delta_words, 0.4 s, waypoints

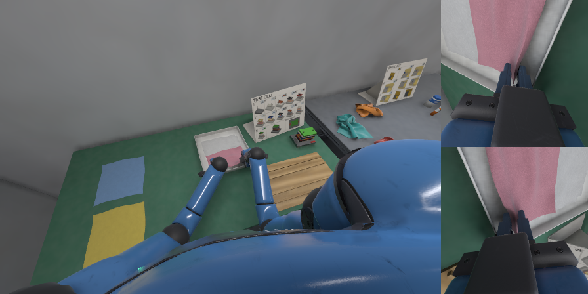R 140 783 460, -13 90 41, -27 -43 86, 16. L -33 782 406, -13 91 40, 27 42 -87, 16. Base. Head -17 54. Camera 1613, 0 81 58, 100 0 0

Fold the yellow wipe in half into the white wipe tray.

R right 3 up 17 near 9 L right 3 up 17 near 10 tipaway 0 B500500500 E500500
